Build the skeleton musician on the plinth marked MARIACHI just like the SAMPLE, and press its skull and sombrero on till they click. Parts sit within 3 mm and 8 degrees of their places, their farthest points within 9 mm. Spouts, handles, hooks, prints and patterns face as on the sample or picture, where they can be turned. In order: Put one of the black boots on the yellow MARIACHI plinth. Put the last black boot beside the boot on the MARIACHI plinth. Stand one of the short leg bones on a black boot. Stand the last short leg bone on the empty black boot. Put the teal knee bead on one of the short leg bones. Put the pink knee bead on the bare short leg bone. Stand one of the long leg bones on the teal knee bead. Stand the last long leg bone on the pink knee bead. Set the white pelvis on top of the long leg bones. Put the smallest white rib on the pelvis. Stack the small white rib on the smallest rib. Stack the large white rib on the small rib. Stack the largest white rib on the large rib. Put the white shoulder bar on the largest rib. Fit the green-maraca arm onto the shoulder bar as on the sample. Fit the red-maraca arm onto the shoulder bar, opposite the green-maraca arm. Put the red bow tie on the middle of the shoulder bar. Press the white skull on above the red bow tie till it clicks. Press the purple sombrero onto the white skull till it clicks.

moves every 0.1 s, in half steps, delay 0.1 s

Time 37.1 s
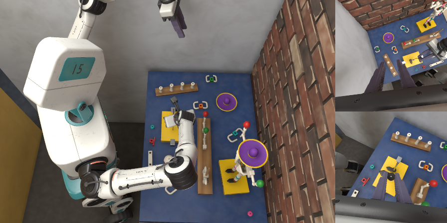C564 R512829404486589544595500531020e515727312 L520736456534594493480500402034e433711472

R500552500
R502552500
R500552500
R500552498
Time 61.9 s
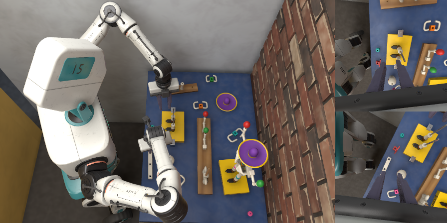C564 R491818361496599515595500530034e505717285 L498823413503599484599500517030e447730475

L447584481500518500500
L457588483500516500500
L465592486498516500500
L473592490498516500500
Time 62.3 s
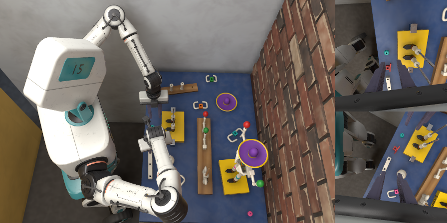C564 R491818361495599515595500530034e505717285 L488843410501599483600500504034e451738475

L484580493500512500500
L492564494500508500500
L496544498e508540502
L500528500e500534508
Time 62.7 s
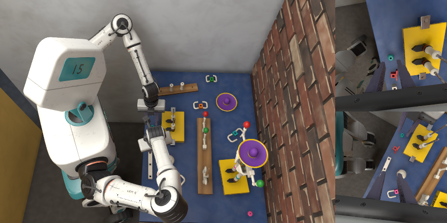C564 R491818361496599515595500530034e505717285 L485857408499598483600500497034e455748474

L500512500
hold
L500500500
hold
hold
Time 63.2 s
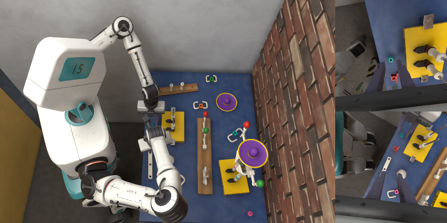C564 R491818361496599515595500530034e505717285 L485859408500598483600500497034e455750474

L502510502
L502522502e498526506
L500532500e498546506
L500536500e500536504
L500530500
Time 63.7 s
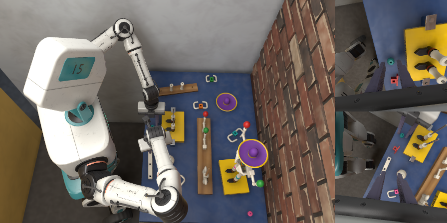C564 R491818361496599515595500530034e505717285 L486864408499598483600500497034e455757475

L500518500
L498510500
L500502500
hold
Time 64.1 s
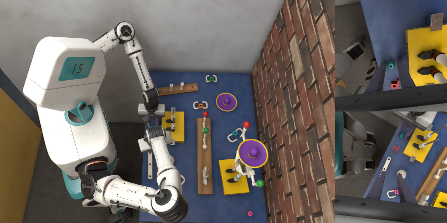C564 R491818361496599515595500530034e506717286 L485868408500598483600500497034e456759475

L500498500500500500466
L500500500
hold
hold
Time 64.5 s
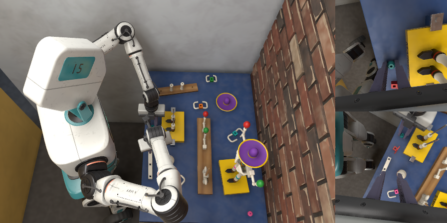C564 R491818361496599515595500530034e506717286 L486867408500598483600500497021e456758475

hold
hold
L500486500
L500468500
L504444500
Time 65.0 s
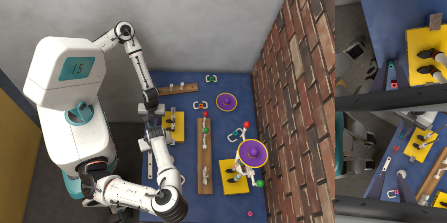C564 R491818361495599515595500530034e506717286 L486865408500598483600500497021e456758475

L508422498
L514408497e486446505
L522404497e488446501
L528402494e492452494
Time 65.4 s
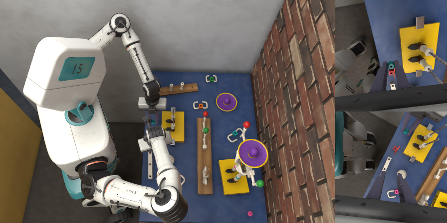C564 R491818361495599515595500530034e505717285 L488848408500598483600500497021e453749477

L536406494e496458492
L544410491e503462484
L551414489
L557424486
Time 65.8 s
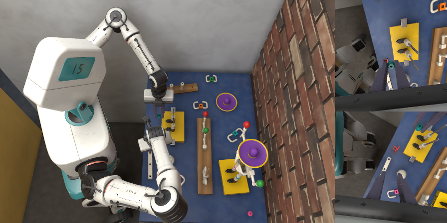C564 R491818361496599515595500530034e505717285 L498825406499598483600500497021e452737474

L563438486
L561468488
L552496491500498500500
L534514494
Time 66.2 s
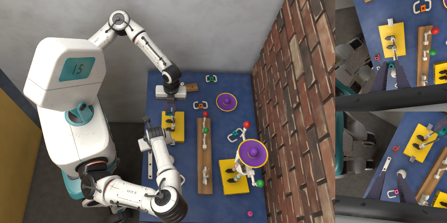C564 R491818361496599515595500530034e505717285 L510817404499598483600501498021e458737467

L516516497
L504512500
hold
hold
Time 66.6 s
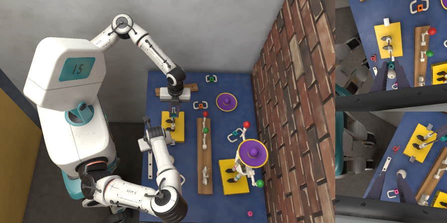C564 R491818361496599515595500530034e505717285 L512820403499598483600500498021e459738466

hold
L500506500
L500510500498502498500
L500514498
L500514498
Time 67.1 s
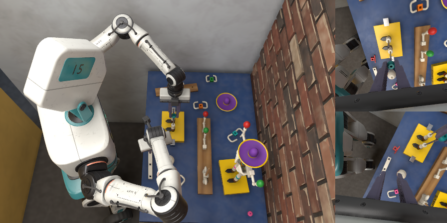C564 R491818361496599515595500530034e505717285 L513821403500598482600499497021e459739466

L500514500
L500512500
L500510500
L500508500
